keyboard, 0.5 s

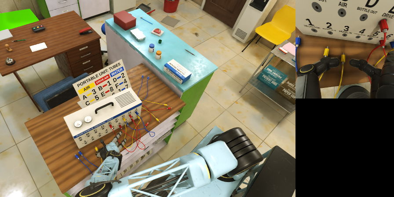R -161 1259 504, -28 75 60, 82 -15 56, 25, tips 0 -25 158, 30 123 159, 0 23 160, -30 125 157. Base. Camera 1303, 8 80 59, 100 -9 0

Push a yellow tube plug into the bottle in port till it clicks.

> d2 r8 s4 i8 q1 j5 x1
